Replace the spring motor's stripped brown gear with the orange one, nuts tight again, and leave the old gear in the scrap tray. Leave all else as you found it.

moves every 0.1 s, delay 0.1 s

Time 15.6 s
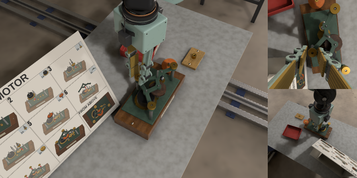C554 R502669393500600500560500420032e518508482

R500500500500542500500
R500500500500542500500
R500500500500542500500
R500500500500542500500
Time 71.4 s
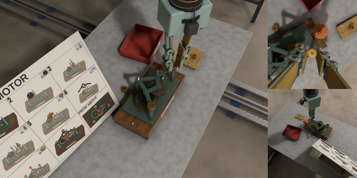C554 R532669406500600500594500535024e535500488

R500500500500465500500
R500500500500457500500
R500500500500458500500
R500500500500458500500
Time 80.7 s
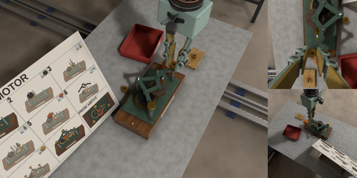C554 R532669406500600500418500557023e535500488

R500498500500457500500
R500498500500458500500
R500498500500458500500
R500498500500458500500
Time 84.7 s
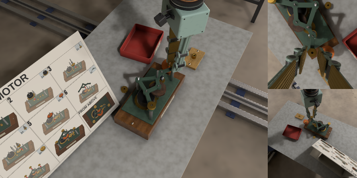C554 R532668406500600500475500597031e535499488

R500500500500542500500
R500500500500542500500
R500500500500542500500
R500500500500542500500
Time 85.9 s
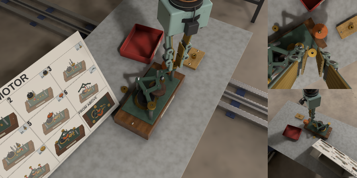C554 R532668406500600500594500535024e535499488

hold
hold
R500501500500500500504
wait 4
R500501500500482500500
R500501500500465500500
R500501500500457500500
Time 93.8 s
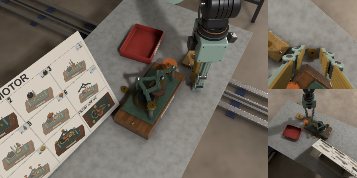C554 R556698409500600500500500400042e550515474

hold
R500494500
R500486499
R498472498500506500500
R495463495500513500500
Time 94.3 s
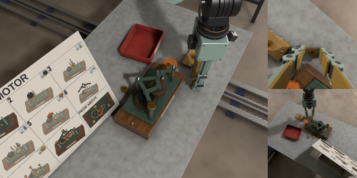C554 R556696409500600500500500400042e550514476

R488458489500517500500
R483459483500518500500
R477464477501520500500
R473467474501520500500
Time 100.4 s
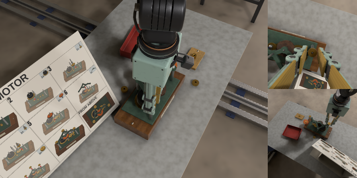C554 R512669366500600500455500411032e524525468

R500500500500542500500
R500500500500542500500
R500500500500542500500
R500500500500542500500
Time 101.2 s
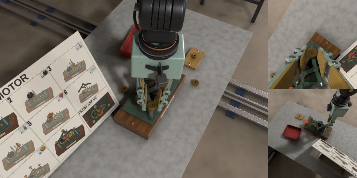C554 R512669366500600500401500513032e524525468

R500500500500542500500
R500500500500542500500
R500500500500542500500
R500500500500542500500
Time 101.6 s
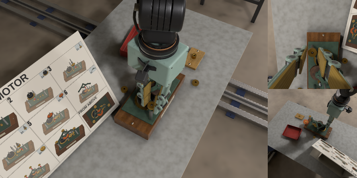C554 R512669366500600500427500568032e524525468

R500500500500542500500
R500501500500542500500
R500500500500542500500
R500500500500542500500
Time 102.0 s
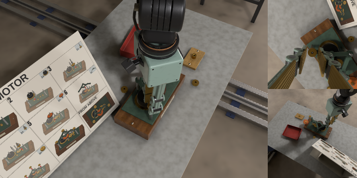C554 R512669366500600500480500598032e524525468

R500500500500542500500
R500500500500542500500
R500500500500541500500
R500500500500542500500
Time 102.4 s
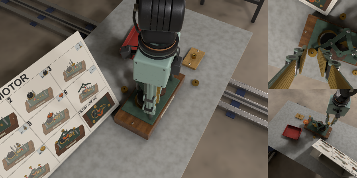C554 R512669366500600500540500592032e524525468

R500500500500542500500
R500500500500542500500
R500500500500542500487
R500500500500532500500
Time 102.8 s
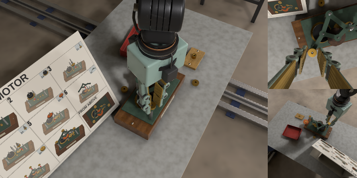C554 R512669366500600500586500552032e524525468

R500500500500517500500
R500500500500506500500
hold
R500500500500500500493
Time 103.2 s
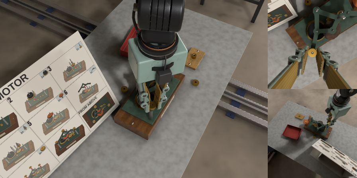C554 R512669366500600500595500530023e523525468

R500500500500500500504
hold
R500500500500489500500
R500500500500472500500
R500500500500461500500
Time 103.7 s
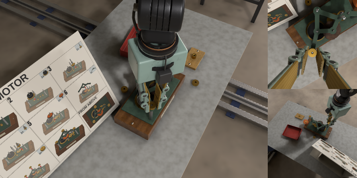C554 R512669366500600500594500535023e523525468

R500500500500458500500
R500500500500458500500
R500500500500458500500
R500500500500458500500
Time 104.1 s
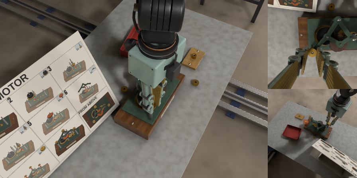C554 R512669366500600500558500581023e524525468

R500500500500458500500
R500500500500457500500
R500500500500458500500
R500500500500458500500
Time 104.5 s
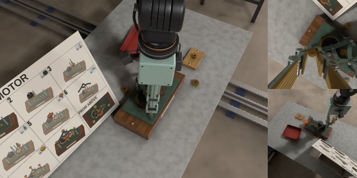C554 R512669366500600500500500600023e524525468

R500500500500458500500
R500500500500458500500
R500500500500458500500
R500500500500458500500
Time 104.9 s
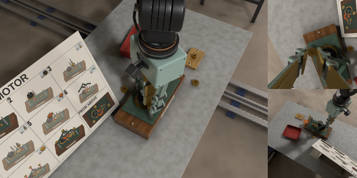C554 R512669366500600500442500582023e524525468

R500500500500458500500
R500500500500458500500
R500500500500457500500
R500500500500457500500
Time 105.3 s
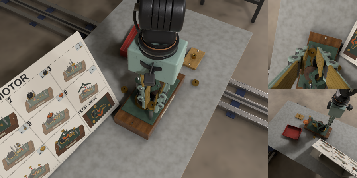C554 R512669366500600500406500533023e524525468

R500500500500458500500
R500500500500458500500
R500500500500458500500
R500500500500458500500
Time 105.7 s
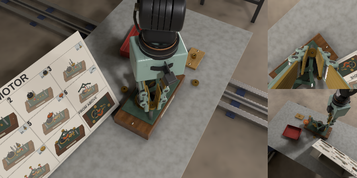C554 R512669366500600500404500472023e524525468

R500500500500458500500
R500500500500458500500
R500500500500458500500
R500500500500458500500
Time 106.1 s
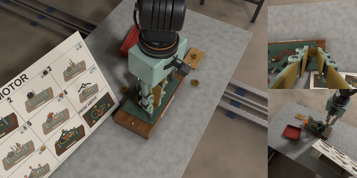C554 R512669366500600500438500422023e524525468

R500500500500458500500
R500500500500458500500
R500500500500460500510
R500500500501473500508
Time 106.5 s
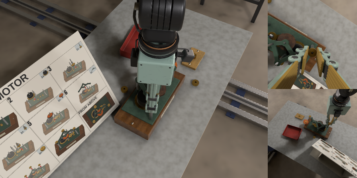C554 R512669366500600500494500400023e524525468

hold
hold
R500500500500502500500
R500500500499516500500
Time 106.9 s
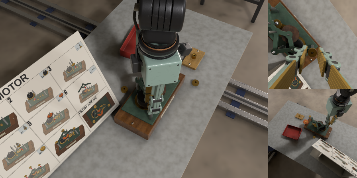C554 R512669366500600500518500402032e524525468

R500500500500532500500
R500500500500541500500
R500501500500542500500
R500500501500542500500
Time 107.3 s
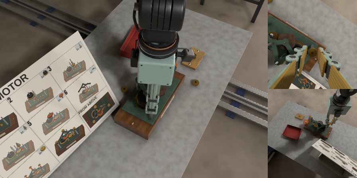C554 R512669366500600500481500402032e524525468

R500499500500542500500
R500500499500542500500
R500500500500542500500
R500500500500542500500
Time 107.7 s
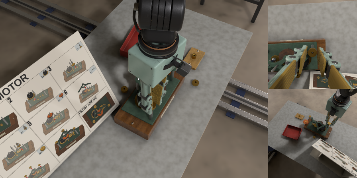C554 R512669366500600500428500431031e524525468

R500500500500542500500
R500500500500541500500
R500500500500542500500
R500500500500542500500
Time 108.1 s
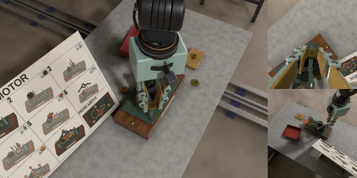C554 R512669366500600500401500485031e524525468

R500500500500542500500
R500500500500542500500
R500500500500542500500
R500500500500542500500
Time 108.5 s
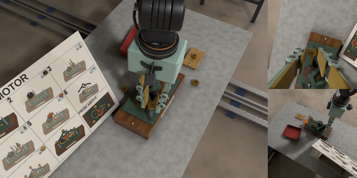C554 R512669366500600500411500545031e524525468

R500500500500542500500
R500500500500542500500
R500500500500541500500
R500500500500541500500
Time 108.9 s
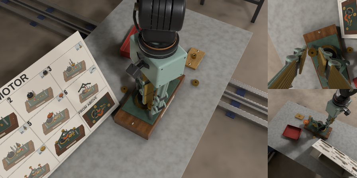C554 R512669366500600500453500588031e524525468

R500500500500541500500
R500500500500542500500
R500500500500542500500
R500500500500542500500
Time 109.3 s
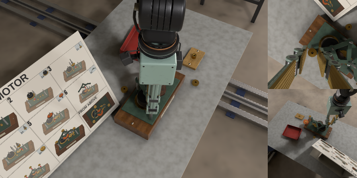C554 R512669366500600500512500599031e524525468

R500500500500542500500
R500501500500542500500
R500500500500541500500
R500500500500541500500
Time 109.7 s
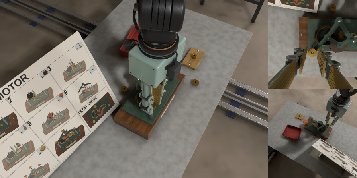C554 R512669366500600500567500574031e524525468

R500500500500537500488
R500500500500524500500
R500500500500510500500
hold
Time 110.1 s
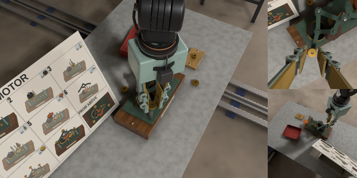C554 R512669366500600500595500532028e524525468

R500500500500500500492
hold
hold
R500500500500500500504
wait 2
R500500500500483500500
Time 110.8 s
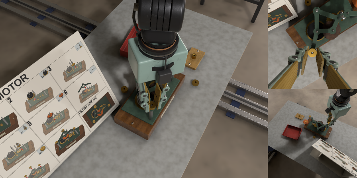C554 R512669366500600500595500530023e524525468

R500500500500466500500
R500500500500458500500
R500500500500457500500
R500500500500458500500
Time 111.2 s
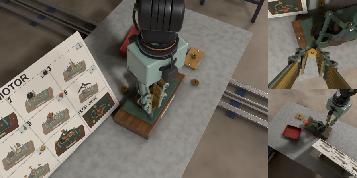C554 R512669366500600500576500565023e524525468

R500500500500458500500
R500500500500458500500
R500500500500458500500
R500500500500458500500
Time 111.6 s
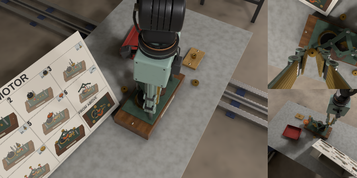C554 R512669366500600500525500597023e524525468

R500500500500457500500
R500500500500457500500
R500500500500458500500
R500500500500458500500
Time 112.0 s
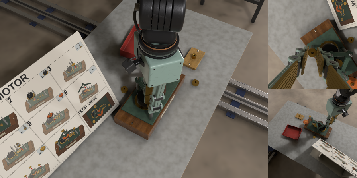C554 R512669366500600500464500593023e524525468

R500500500500458500500
R500500500500458500500
R500500500500458500500
R500500500500458500500
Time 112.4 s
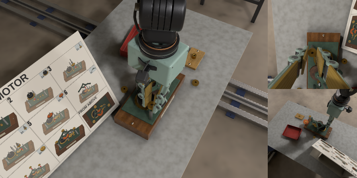C554 R512669366500600500417500555023e524525468

R500500500500458500500
R500500500500458500500
R500500500500458500500
R500500500500458500500
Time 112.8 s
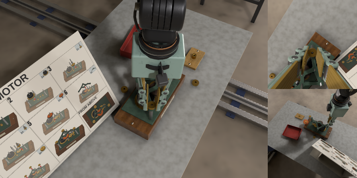C554 R512669366500600500400500497023e524525468

R500500500500458500500
R500500500501458500500
R500500500501458500500
R500500500500457500500
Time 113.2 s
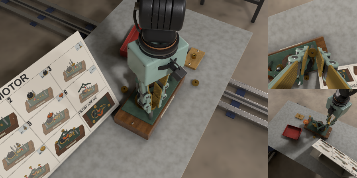C554 R512669366500600500420500440023e524525468

R500500500500458499500
R500500500500458500500
R500500500500458500500
R500500500500458500500
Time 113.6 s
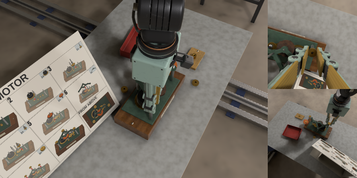C554 R512669366500600500470500405023e524525468

R500500500500464500510
R500500500500480500508
hold
R499500500500500500500
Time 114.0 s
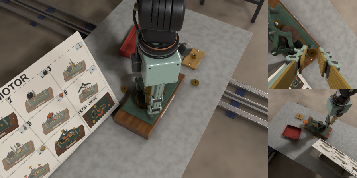C554 R512669366500600500518500402034e524525468

R500500500500507500500
R500500500500522500500
R500500500500536500500
R500500500500542500500
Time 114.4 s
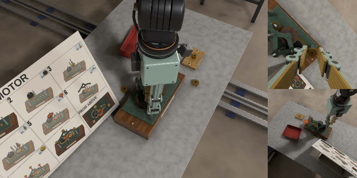C554 R512669366500600500505500400032e524525468

R500500500500543500500
R500500500500542500500
R500500500500542500500
R500500500500542500500
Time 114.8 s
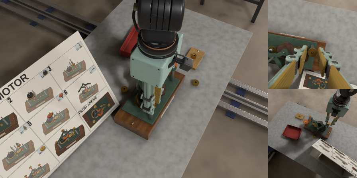C554 R512669366500600500447500415032e523525468

R500500500500542500500
R500500500500541500500
R500500500500542500500
R500500500500542500500
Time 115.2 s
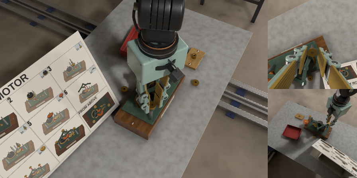C554 R512669366500600500408500461032e524525468

R500500500500542500500
R500499500500542500500
R500500500500542500500
R500500500500541500500
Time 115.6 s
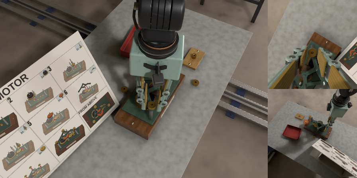C554 R512669366500600500402500522032e524525468

R500500500500541500500
R500500500500542500500
R500500500500542500500
R500500500500542500500
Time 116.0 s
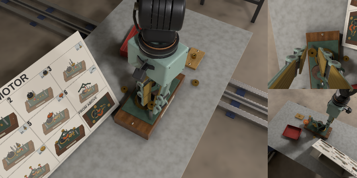C554 R512669366500600500432500574032e524525468

R500500500500542500500
R500500500500542500500
R500500500500542500500
R500500500500542499500
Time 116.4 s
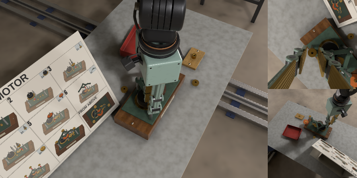C554 R512669366500600500488500599032e524525468

R500500500500542500500
R500500500500542500500
R501500500500541500500
R500500500500541500500
